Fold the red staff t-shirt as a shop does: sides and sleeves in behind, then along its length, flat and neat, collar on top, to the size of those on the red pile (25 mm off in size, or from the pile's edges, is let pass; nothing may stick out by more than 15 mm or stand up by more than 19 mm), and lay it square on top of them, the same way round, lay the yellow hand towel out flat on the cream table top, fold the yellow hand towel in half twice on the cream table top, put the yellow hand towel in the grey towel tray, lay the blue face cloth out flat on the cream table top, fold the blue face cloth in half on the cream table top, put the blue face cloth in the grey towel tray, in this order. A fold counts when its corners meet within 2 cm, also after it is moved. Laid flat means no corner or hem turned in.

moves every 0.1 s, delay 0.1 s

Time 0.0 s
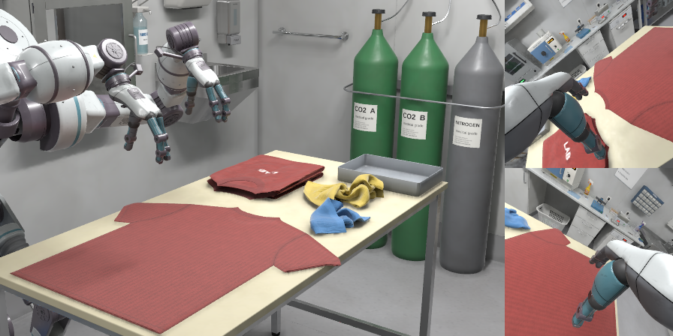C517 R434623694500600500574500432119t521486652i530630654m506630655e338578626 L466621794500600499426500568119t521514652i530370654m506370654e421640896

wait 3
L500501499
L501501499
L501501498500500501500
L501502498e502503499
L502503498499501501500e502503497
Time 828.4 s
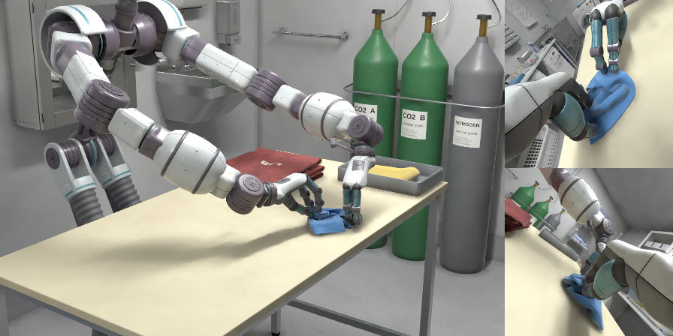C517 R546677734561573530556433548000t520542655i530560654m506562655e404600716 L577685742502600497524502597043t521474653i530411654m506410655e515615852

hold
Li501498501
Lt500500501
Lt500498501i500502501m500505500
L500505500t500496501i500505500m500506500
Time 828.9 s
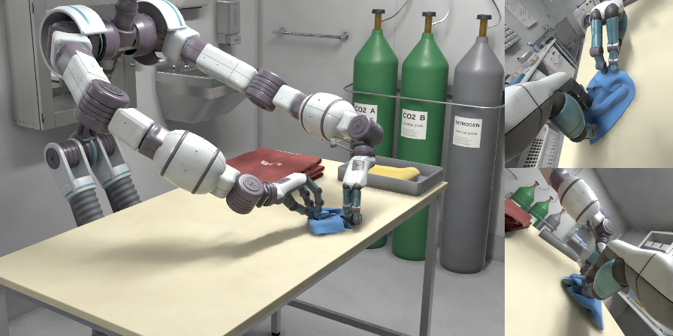C517 R546677734561573530556433548000t520542655i530560654m506562655e404600716 L577685742503600497524502597044t521474653i530410655m506410655e515615852

Lt500495500i500506500m500506500
Lt500494500i500507500m500506500
Lt500495500i500506500m500506500
L501504502t500495500i500507500m500506500
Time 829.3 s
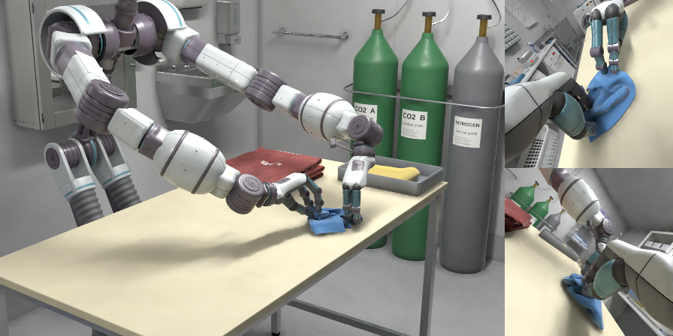C517 R545677734562573530556433548000t520542655i530560654m506562655e404600716 L577684742502600497524502597031t521469654i530416655m506418655e515615852

Lt500495499i500507499m500506499
L501505501t500495499i500507499m500506499
L501505501t500495500i500507500m500506500
Lm500505500
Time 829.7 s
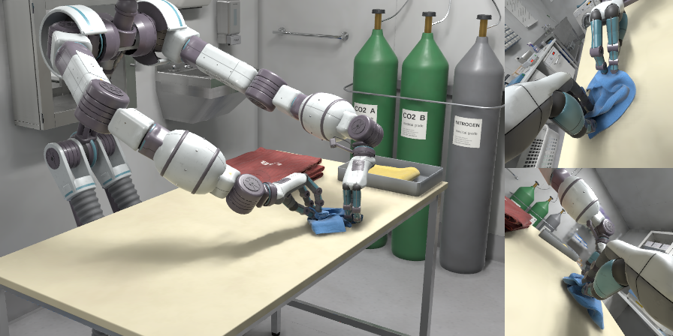C517 R546677734561573530556433548000t520542655i530560654m506562655e404600716 L577685742502600497524502597018t521464653i530423655m506426654e515615852

Lt500497500i500505500m500505500
Lt500495500i500507500m500506500
Lt500495500i500507500m500505500
Lt500494500i500507499m500506500
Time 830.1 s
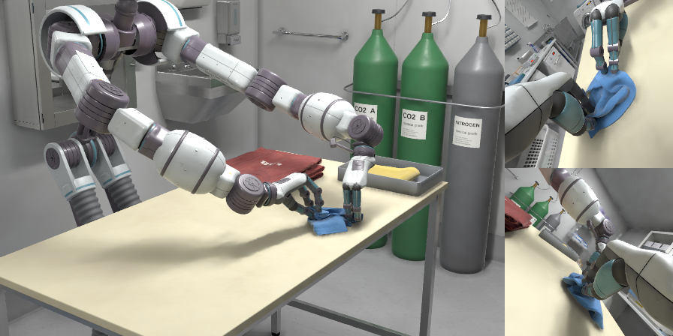C517 R545677734562573530556433548000t520542655i530560654m506562655e404600716 L577684742502600497524502597008t521460654i530429656m506433655e515615852

Lt500494500i500501499m500506500
hold
Lt501491498i500509498m500503498
Lt502484495i500514496m501505496
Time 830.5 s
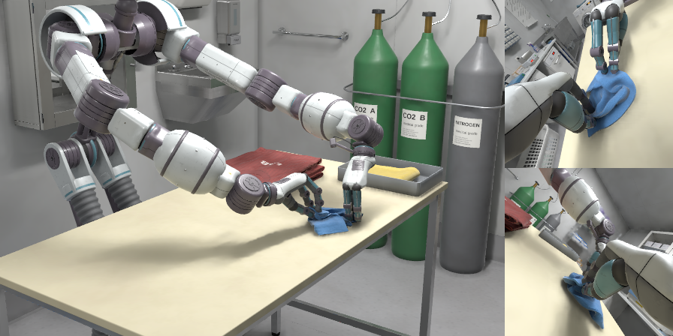C517 R545677734562573530556433548000t520542655i530560654m506562655e404600716 L577684742503600497524502597004t521458654i530430655m505436656e515615852

Lt502479493i499518495m501507496
hold
hold
Lt503478493m501508496
